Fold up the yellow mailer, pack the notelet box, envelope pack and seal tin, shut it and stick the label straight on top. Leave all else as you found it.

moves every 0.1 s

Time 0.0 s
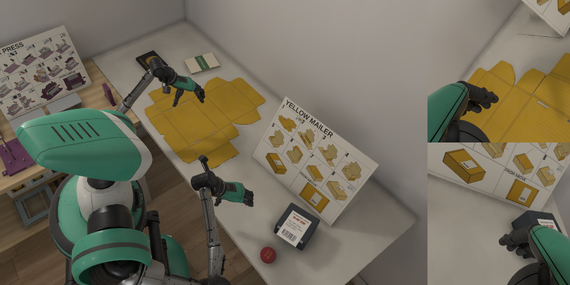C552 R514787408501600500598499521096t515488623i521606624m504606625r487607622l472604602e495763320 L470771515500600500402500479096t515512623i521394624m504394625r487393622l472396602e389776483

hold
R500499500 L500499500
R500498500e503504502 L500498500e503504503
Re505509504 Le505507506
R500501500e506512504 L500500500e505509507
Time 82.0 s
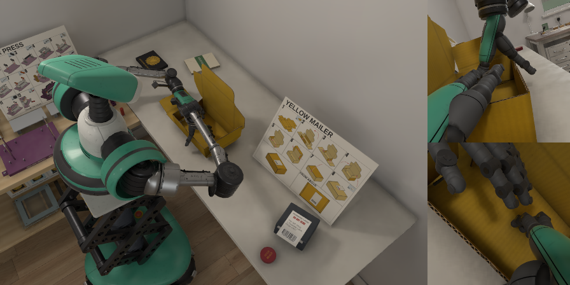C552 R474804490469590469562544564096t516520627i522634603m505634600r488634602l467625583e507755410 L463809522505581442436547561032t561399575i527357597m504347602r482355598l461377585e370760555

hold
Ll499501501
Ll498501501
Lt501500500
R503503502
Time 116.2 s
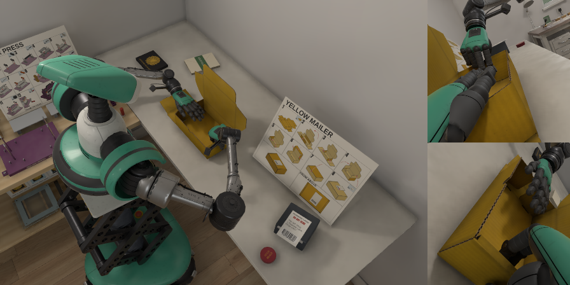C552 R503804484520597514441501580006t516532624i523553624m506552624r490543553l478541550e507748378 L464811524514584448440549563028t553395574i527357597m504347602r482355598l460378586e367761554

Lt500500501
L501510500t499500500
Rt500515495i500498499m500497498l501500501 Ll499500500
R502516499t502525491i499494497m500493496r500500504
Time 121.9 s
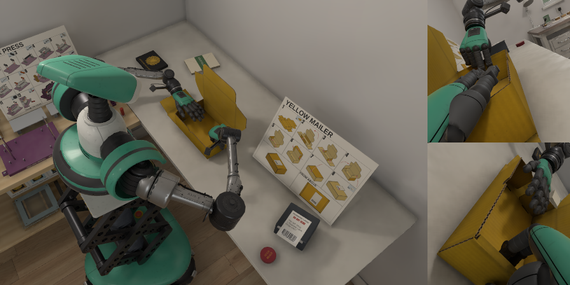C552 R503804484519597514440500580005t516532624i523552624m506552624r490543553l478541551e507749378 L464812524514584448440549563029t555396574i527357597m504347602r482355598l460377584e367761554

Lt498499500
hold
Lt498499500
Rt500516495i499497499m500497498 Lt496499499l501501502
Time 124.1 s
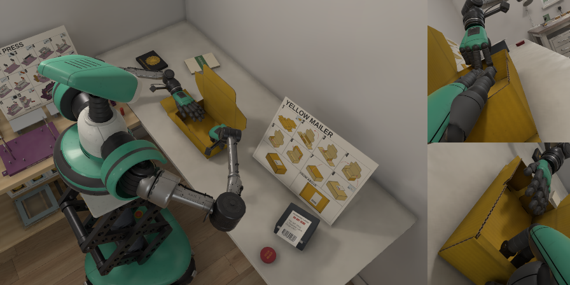C552 R503803484519597514440500580003t516534624i524552624m501552624r490543554l478541551e507749377 L464812524515585449440549563028t551395574i527357597m504347602r482355598l460378586e367761554

R501511500 Lt500501500
R502514500 Lt499499500l500501501
R502516499 Lt500499500
R502519499e500502501 Lt499499500l499500500
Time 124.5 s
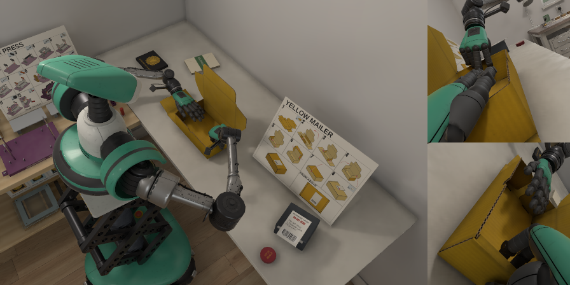C552 R503803484519597513441501580003t516533624i524552624m502552624r490543554l478541551e507749378 L464812524514585449440549563028t551395574i527357597m504347602r482355598l461379586e367761554

Lt499500500
Lt500501500
hold
hold
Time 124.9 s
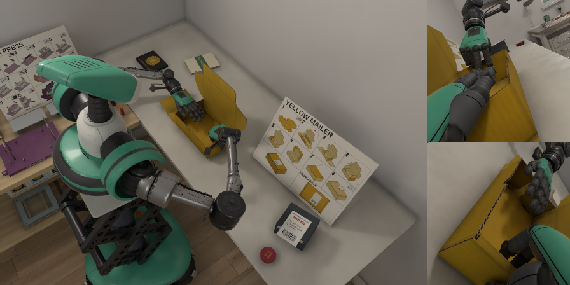C552 R503804484520597513441501580003t516533624i524551624m502551623r490543553l478541551e507748378 L464812524514585449440549563028t551395574i527357597m504347602r482355598l460378585e367761554

Ll500500501
Lt502500501
Lt503501501l500501501
Rt502529488i497491496m504491495 Lt499500500l501503503
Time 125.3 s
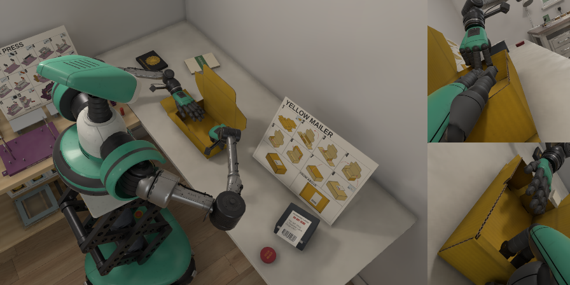C552 R503804484520597513441501580003t516533624i524551624m502551623r490543553l478541551e507748378 L464811524514585449440549563028t553395575i527357597m504347602r482355598l460377586e367761554

Rt501525490i498493497m504493496 Lt498500500l501503504
Rt501522492i499495498m502494497 Ll500498497
Rt501519493i499496498
Rt500518494m499495498 Ll499498496
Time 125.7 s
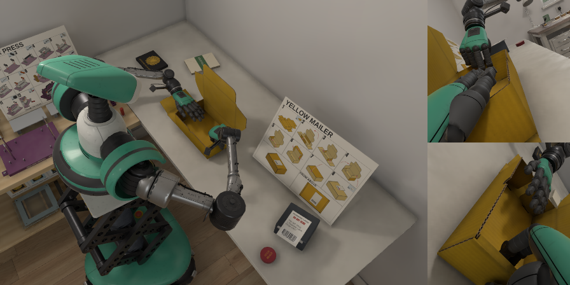C552 R503804484520597514441501580004t516532624i523552624m506552624r490543553l478541551e507748378 L464812524514585449440549563028t551395574i527357597m504347602r482355598l461378586e367761554

Rt500517495i499497499m500496499 Ll499499498
Rt500516495 Ll499500500
Rt500515495i500498499m500497498 Ll499499498
Rt500515496 Ll499499499
Lt500500499
Rt500514496m500497499
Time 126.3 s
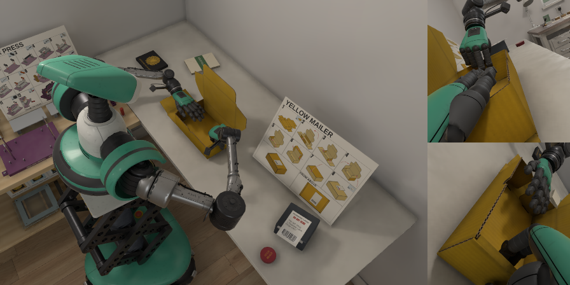C552 R503804484520597514441501581005t516532625i523552624m506552624r490543553l478541551e507748378 L464812524514584448440549563028t551395574i527357597m504347602r482355598l459375582e367761554

Lt501500500
Lt502500500l500501502
Rm499497499 Lt503501500l500502502
L501508500t500500501l501503504
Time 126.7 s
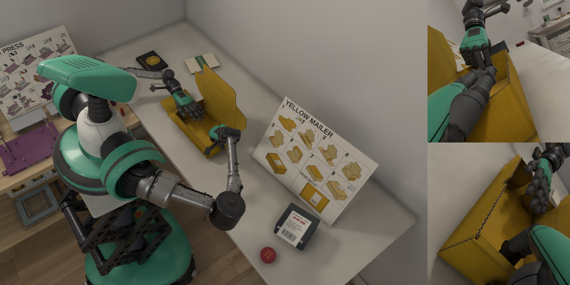C552 R503804484520597514441501581005t516532625i523552624m506552624r490543553l478541551e507748378 L464812524514584448440549563028t552395574i527357597m504347602r482355598l460376583e367761554

L501506500
L501505500t499500500l500502503
L502504500t498499500
Ll500501501
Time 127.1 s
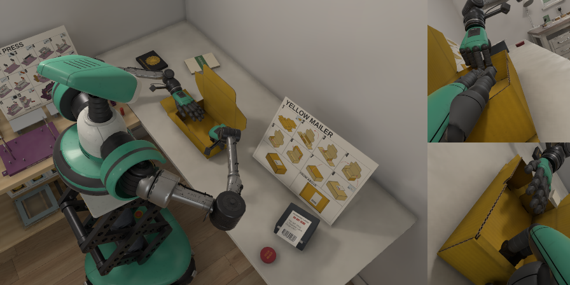C552 R503804484520597514441501581005t516532625i523552624m506552624r490543553l478541551e507748378 L464811524514584448439549563028t551395574i527357597m504347602r482355598l460378586e367761555

L502506501t498499500
L502508501t500501500
L501510501
L501510501t502501500l500500499
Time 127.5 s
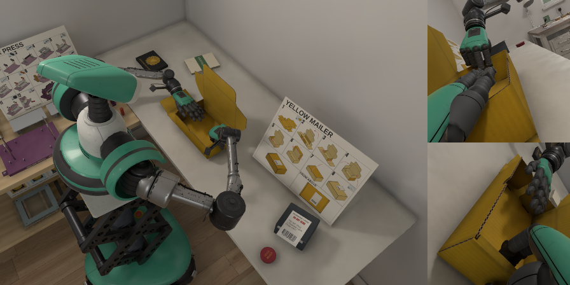C552 R503804484520597514441501581005t516532625i523552624m506552624r490543553l478541551e507748378 L464811524514584448440549563028t550395574i527357597m504347602r482355598l460378586e367761554

L501510500t503501500
Lt501500500
Ll500501501
Rt500510497i500499500m500498499r500500502 Lt499500500
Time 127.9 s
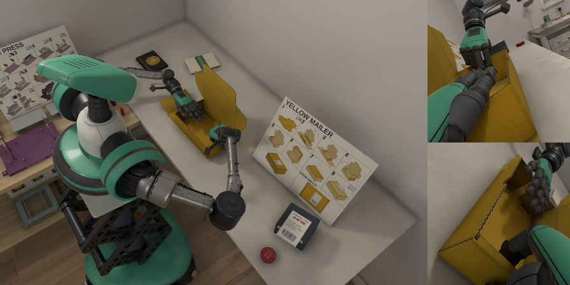C552 R503804484520597514441501581005t516532625i523552624m506552624r490543553l478541551e507748378 L464812524514584448440549563028t552395574i527357597m504347602r482355598l461378585e367761554

R502514499t500504499m500499500r500500501 Ll499501501
R502510498t500499500i500501500m500501500
R502505498t500499500m500502500
R502502499t500499500i500502500m500502500r500500501
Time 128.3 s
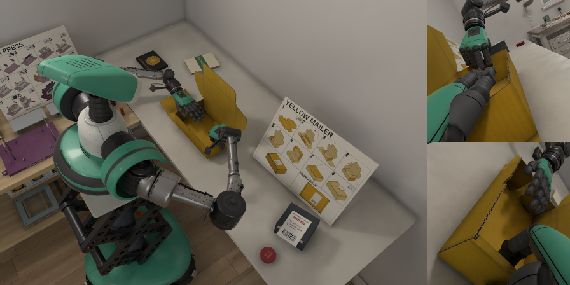C552 R503804484519597513441501580009t516530625i523554624m506554624r490543553l478541551e507748378 L464812524514584448440549563028t550395574i527357597m504347602r482355598l460378586e367761554

R502501499t500499500i500502500m500502500 L501509500499500500500t501500500l500500501
L501509501500500499500
L501509501501500498500
Rt500501500i500499499m500499499 L502508501501500498500l500499499
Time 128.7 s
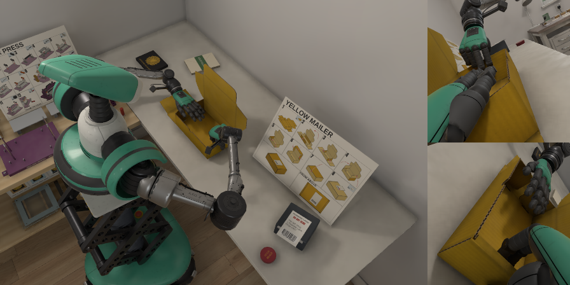C552 R503803484518598512441501581012t516529625i524557625m506556625r490543554l478541551e507748378 L465812524517585450441549564028t551395574i527357597m504347602r482355598l460378586e366761554

Rr500499499 L501508500500500499500
Rm500498499
Ri499498499
hold
hold
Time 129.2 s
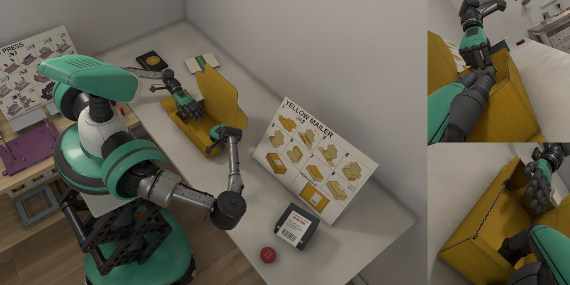C552 R503803484517598512441500581011t516530625i523556624m506556624r490543553l478541551e507748378 L465812524518585451442549565028t551395574i527357597m504347602r482355598l460377585e366761554

Rt499507500i500504502m500501501r500497513l501498508
R502502499m500502501
R502503498t499503499m501500500
R502506499t501512495i500495498m500492496r499501505l500500501 Lt500500501
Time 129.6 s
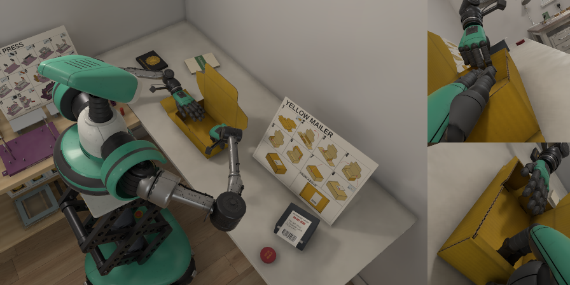C552 R504802483518598513441500581011t515534625i523560626m506559626r491540561l479539559e507747377 L465812524518585451442549565028t551395574i527357597m504347602r482355598l460377585e366761554

Rt503521491i499489496m499486493r499501501l500500498
R502507500t504528487i498486494m498483491r500501499l501500497
R502508499i498490496m499486493r500501498
R502509499t504528487r500501498l501501498 Lt499501500
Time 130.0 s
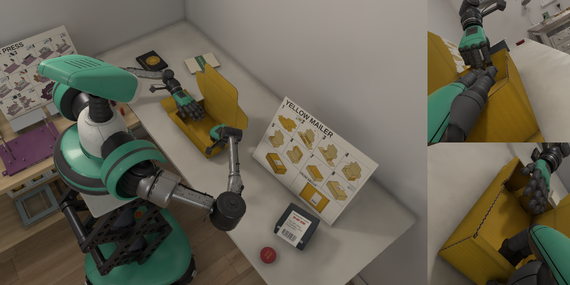C552 R504802484518598513441500580003t516536623i523555624m507555624r490542559l479539556e507748377 L465812524518585451442549565028t553395574i527357597m504347602r482355598l460377585e366761554

R502511499m500486493r500501498l501501498
R501513499t503527488r500501498l500500498 Lt499500500l499501501
R501515499t503528487i498490496m499488494r500500498l500500498 Lt501500501
R502517500 Lt503501501
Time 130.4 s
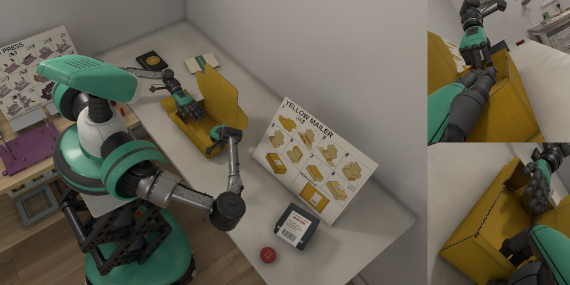C552 R504803483518598513441500580003t515536623i523555624m503554624r490544557l479540554e507748377 L465812524517585451442549565028t551395574i527357597m504347602r482355598l459377585e366761554

R502519499r500499499l500501498 Lt500500501
R502521499 Lt499500500l501500500
R502521498 Lt498499500
R502521498
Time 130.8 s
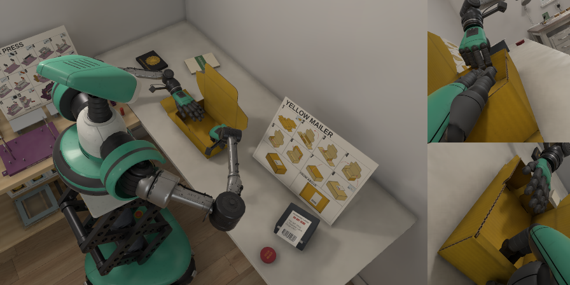C552 R504803484519597514441500581003t516535623i523554623m507553624r490544556l478541552e507748377 L465812524518585451442549565028t552395574i527357597m504347602r482355598l460377585e366761554

Rl500501499 Lt499500500
Lt500501500
Rt503527489i499493497m498491495 Lt501501500
Rt502523492i499495498m498493497
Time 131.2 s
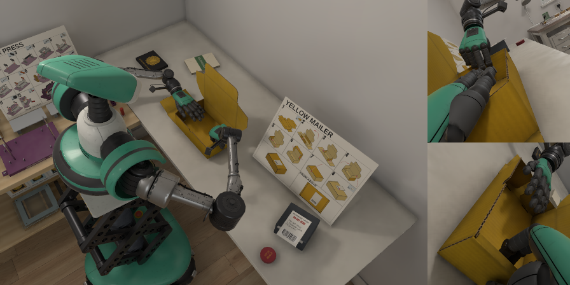C552 R504803484519597513441501580003t516535624i523553623m506553623r490544555l478542551e507748377 L465812524517585451442549565028t551395574i527357597m504347602r482355598l460377585e366761554

Rt502519494i499497499m499494498 Lt501500500
R502521498t501517494i499498499m500495498
R502521497t501516495i500499500m500496499 Ll500499500
R502521497t501515495m499497499
Rt501515496
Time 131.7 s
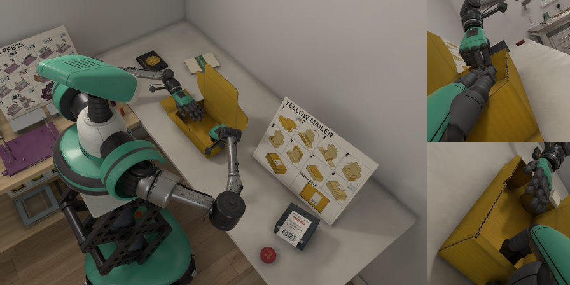C552 R504803484520597513441501580005t516534624i523554623m506553624r490544555l478542551e507748378 L465812524518585451442549565028t551395574i527357597m504347602r482355598l460377585e366761554

Rt501514496i499500500m500498499
Ll500501501
Rt501514496
hold
Rt500510497r500500501 Ll500499499
R502516496t500503499m500499500
R502512496t500499500i500501500m500501500
R502507496t500499500i500502500m500502500 Ll500501501
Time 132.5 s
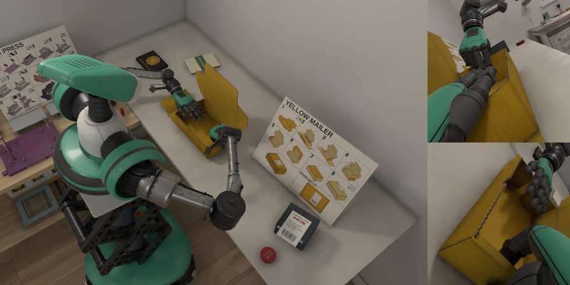C552 R504803484519597513440501580008t515532624i522555624m507554624r490543554l478542551e507748378 L465812524518585451442549565028t552395574i527357597m504347602r482355598l460376584e366761554

R502503496t500499500i500502500m500502500 Ll500502501
R502498497t500498500i500503500m500502500
R502495498t500495500i500506501m500507500r500499501l500499501 Ll500500499
R502496500t500497500i501507501m500509500r500499504l500500503 Ll500501500
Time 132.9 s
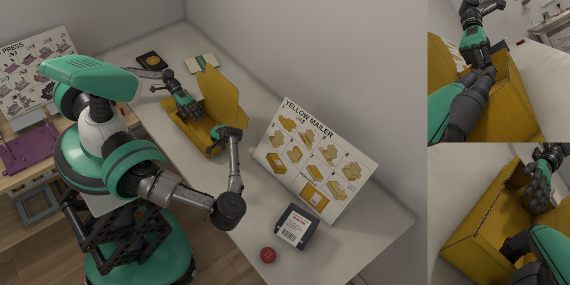C552 R504802483517598512441501581016t515529625i522560624m507560625r490543555l478542551e507748377 L465812524518585451442549565028t552395574i527357597m504347602r482355598l460378585e366761554

Rt500499500i501507501m500508500r500499505l500499504 Ll499500500
Ri502505501r500498507l502497504 Ll500499499
Ri501503500m500500501l501498504 Ll500499500
Ri501501500r500500502l501499504
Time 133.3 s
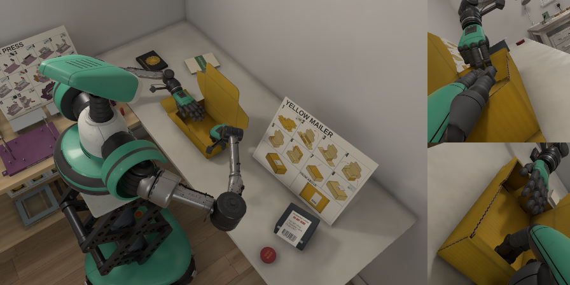C552 R504801483517598512441500581025t515528625i524568626m507567625r490541563l479539556e507748377 L465812524518585451442549565028t552395574i527357597m504347602r482355598l460377584e366761554

Rr500500502
Ri500498500m500498500r500500503
R500502500
Rm499498500r500499503
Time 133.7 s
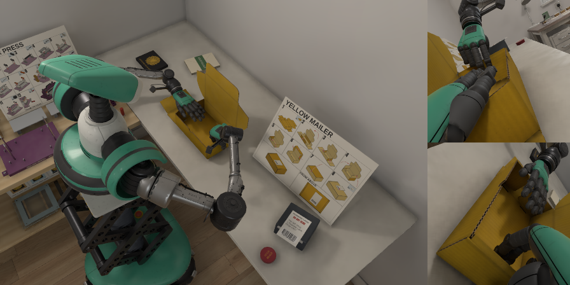C552 R504801483517598512441500581024t515528625i524568626m507566626r490541565l479539559e507747377 L465812524518585451442549565028t552395574i527357597m504347602r482355598l460377585e366761554

Ri499498500
hold
Rm500498499r500500502
Rt500505500r500500501 L500508501499500500500
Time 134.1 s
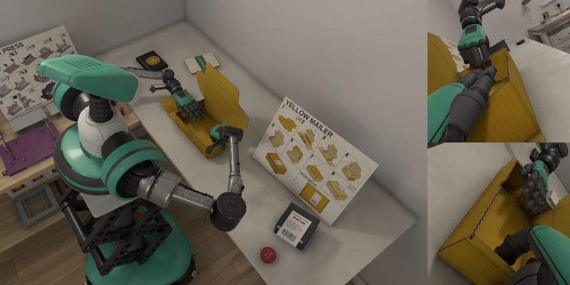C552 R504801483517598513441500581023t515528625i524567626m506566626r490540565l479539559e507747377 L465812524518585451442549565028t552395574i527357597m504347602r482355598l460377585e366761554

L501508501500500498500
Rt500505500m500499500 L501508501501500497500
Rt500505500 L501508501501500498500
Rt500505500 L500508501501500498500
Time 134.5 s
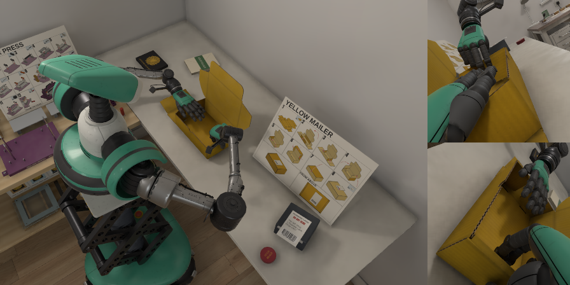C552 R504801483517598513441500581017t515534625i523566626m506565626r490540565l479539559e507747377 L466812525520586453443549566028t552395574i527357597m504347602r482355598l460377585e366761554

Rt500505500 L500508501
Rt500505498i500495499m500496499r500501500
Rt501511495i499492498m500493497r500501498l500501498
Rt501516493i499490497m500491496r500500497l501500497
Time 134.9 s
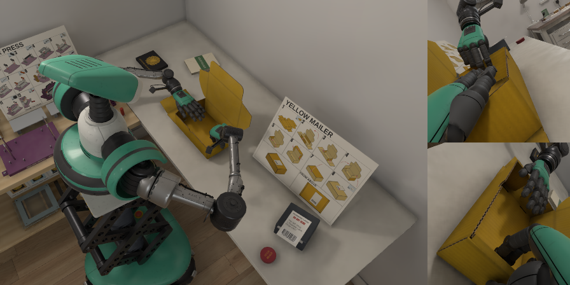C552 R504801483517598512441500581013t515536624i523564625m506563625r490541564l479539559e507747377 L466812525521586454443549566028t552395574i527357597m504347602r482355598l460377585e366761554

R501503500i499493498m500493497r500500497l501501497
R500504501t502515495r500500497l501501498
R500507501m500497499l500500498
R500510501t502515495r500501497l500500498
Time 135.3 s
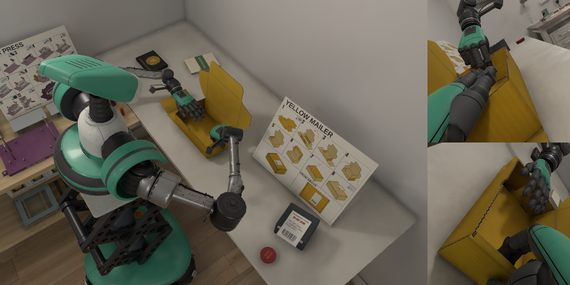C552 R504802483518598512441500581006t515538623i523559624m506559623r490542561l479540555e507748377 L466812525521586454443549566028t552395574i527357597m504347602r482355598l460377585e366761554

R500513501i500498499l500500498
R500516501t502514495r500501498l500501498
R500518500i500497499m500497499r500500498l500501498
R500520499l500501498 Lt500501501
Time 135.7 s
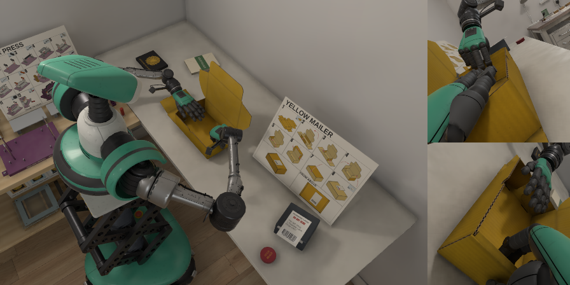C552 R504803484519597513441501581007t516536624i523558623m506558623r490545557l478541552e507748377 L466812525521586454443549566028t551395574i527357597m504347602r482355598l460377585e366761554

R500522499r500499499
R500523498l500501499
Lt500500501
hold
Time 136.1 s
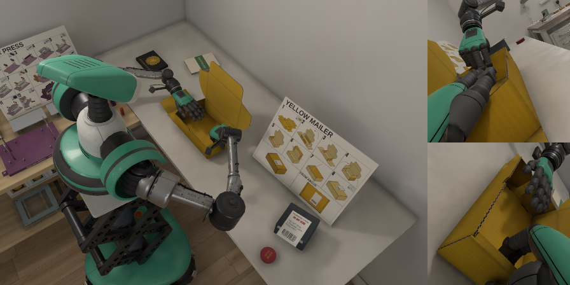C552 R504803484520597513441501580008t516534624i523557623m506557623r490544555l478542551e507748378 L465812525521586454443549566028t551395575i527357597m504347602r482355598l460377585e366761554

Lt500500499
Lt499500499
Lt498499500
Lt499499500
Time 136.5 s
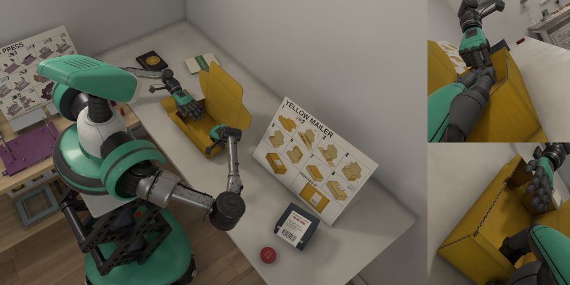C552 R504803484520597513440502580008t516534624i523557623m506557622r490544555l478542550e507749378 L465812525521586454443549566027t550394574i527357597m504347602r482355598l460377585e366761554

hold
Lt500501500
L502508501t502501501
R501519496t502526489i499495498m499496498r500499501 Lt501501501
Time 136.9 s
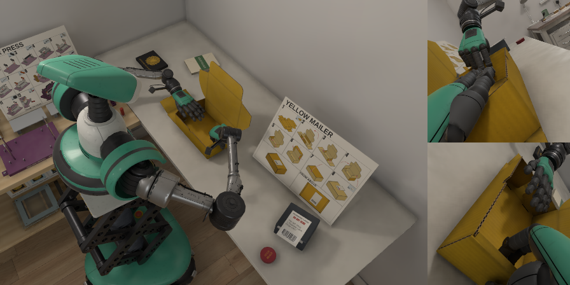C552 R504803484520597513440502580008t516534624i523557623m506557622r490544555l478542550e507749378 L465812525521586454443549566027t550394574i527357597m504347602r482355598l460377585e366761554

R501515496t503530487i499493498m499494497
R501512495t503531486i499493497m499494497 Lt500501500
R502509495 Lt499500500
R502509496
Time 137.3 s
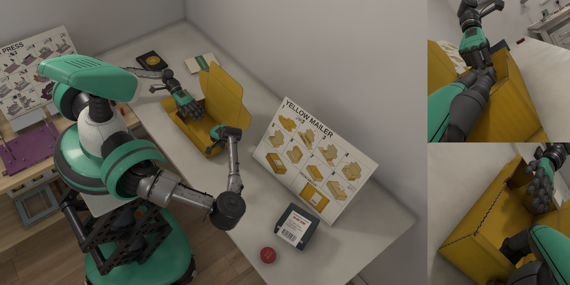C552 R504803484520597512440502580004t516536624i523555623m505555622r489544556l478542551e507748378 L466812525521586454443549566028t550395574i527357597m504347602r482355598l460377585e366761554

hold
hold
Lt499500500
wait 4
Lt500500501
hold
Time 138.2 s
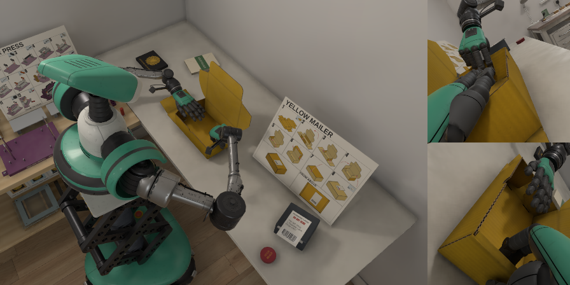C552 R504803484520597512440502580004t516536624i523555623m505555622r489544556l478542551e507748377 L466812525521586454443549566027t549394574i527357597m504347602r482355598l460377585e366761554

hold
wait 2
R501507497
R500505498
R500504499
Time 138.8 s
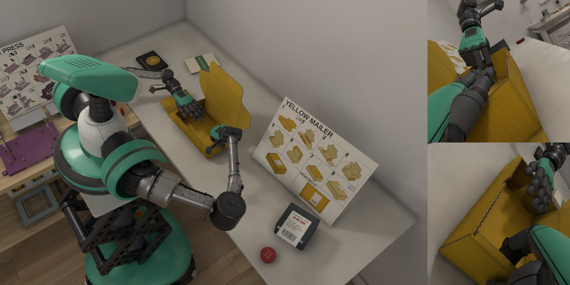C552 R504803483519597512440502580004t516536624i523556623m505555622r489544556l478542551e507748377 L466812525521586454443549566027t549394574i527357597m504347602r482355598l460377585e366761554

R500502499
L499507500
R500502500 L498507499e499499500
Rm500494497 L497506498
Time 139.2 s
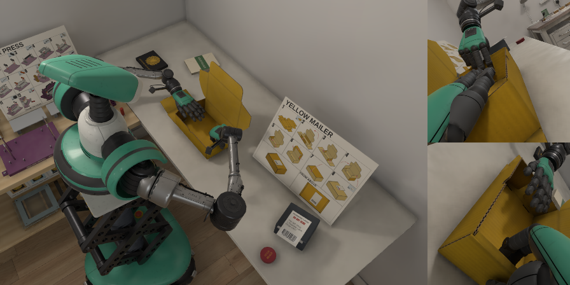C552 R504803483519598512440502580004t516536624i523556623m505555622r490544556l478542551e507748377 L465812525521586454443549566027t549394574i527357597m504347602r482355598l460377585e365760555

L497506498t501500500
L498506498
L499506498
R500505500 Lt503501500
R500509500 Lt504502500
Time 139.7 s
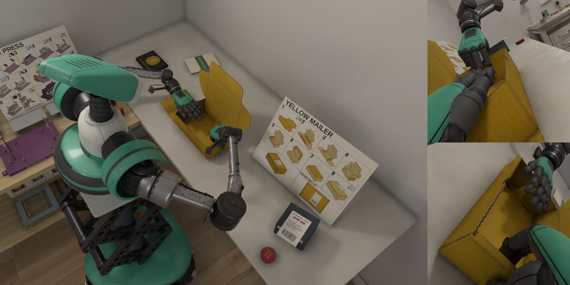C552 R504803483519597512440502580004t516536624i523555623m505555622r490544556l478542551e507748377 L465811524521586453443549566027t549394574i527357597m504347602r482355598l460377585e365760555

R500513500m500495497
R500516500i499495498e500503501 L500506498t502501500
R500519499e500503501
R500521499 Lt500500501
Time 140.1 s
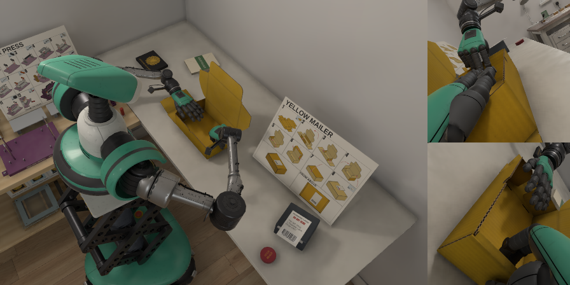C552 R504803484520597513440502580004t516535624i523555622m505554621r490544555l478542550e507748377 L464811524521586453443550566028t551395574i527357597m504347602r482355598l460377585e365760555

Lt500499500
R500521499 Lt499500500
Lt502501500
hold
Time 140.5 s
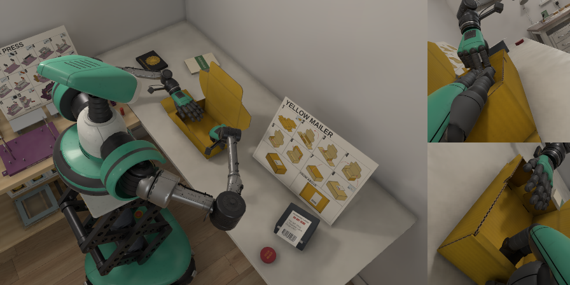C552 R504803484520597513440502580004t516535624i523554622m505554621r489544555l478542550e507748378 L464811524521586453443550566027t550394574i527357597m504347602r482355598l460377585e365760555

Lt504502500
hold
Lt502501500
Rt502528488i499497499m500497499
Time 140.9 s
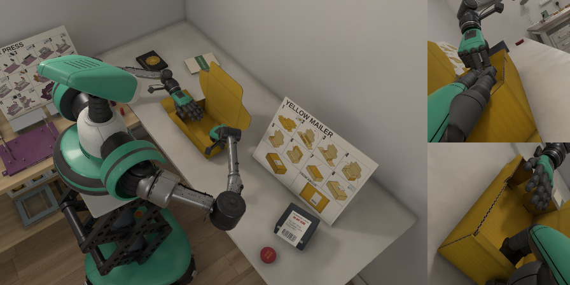C552 R504803484520597513440502580004t516535624i523554622m505554621r489544555l478542550e507748378 L464811524521586453443550566028t552395574i527357597m504347602r482355598l460377585e365760555

Rt502523491i500499500m500499500
Rt501520492i500501500m500501500
Rt501518494i500501501m500502501
R500521498t501517495i500502501
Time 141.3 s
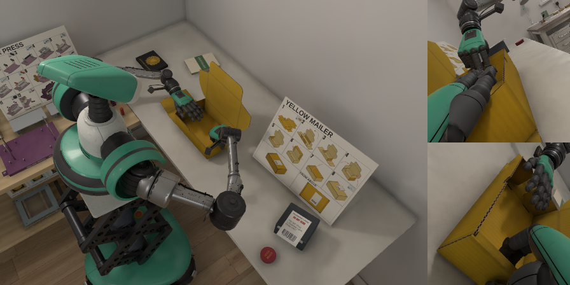C552 R504803484520597513440502580006t516534624i523555622m506555622r489544555l478542550e507748378 L464811524521586453443550566028t552395574i527357597m504347602r482355598l460377585e365760555

Rt500516495i500502501m500502501
Rt500515495r500500501
hold
Rt500514495i500501500m500501500
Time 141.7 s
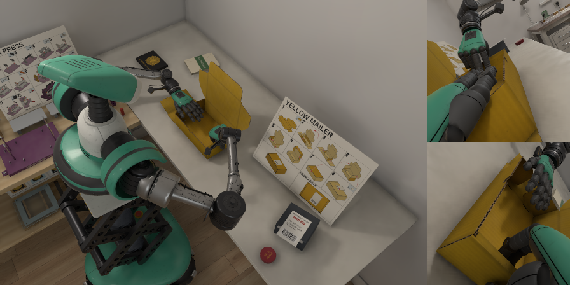C552 R504804484520597513440502580009t516533624i523557624m506557623r489544554l478542550e507748378 L464811524521586453443550566028t552395574i527357597m504347602r482355598l460377585e365760555

Rt500514496
hold
R502501501500500500500 L502501501500500500500
hold
